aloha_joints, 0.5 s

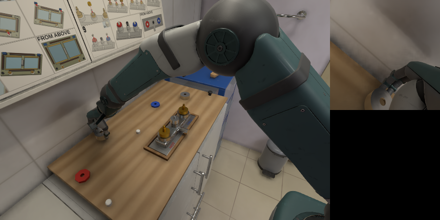R joints 5 42 87 12 0, 732 -41 90, 3 0 -100, 100 -8 3, 43, tips 16 17 124, 24 75 126, 6 75 125. Torso joints 582. Base. Camera 268 228 553, 43 -67 -61, -85 -52 -2
[0.082, 0.737, 1.520, 0.210, -0.002, 0.45, 0.016, 0.017, 0.124, 0.024, 0.075, 0.126, 0.006, 0.075, 0.125, 0.582, 0.000, 0.000, 0.000]

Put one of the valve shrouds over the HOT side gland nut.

[0.183, 0.487, 1.826, 0.159, -0.001, 0.29, 0.016, 0.033, 0.121, 0.023, 0.067, 0.124, 0.006, 0.067, 0.123, 0.581, 0.000, 0.000, 0.000]
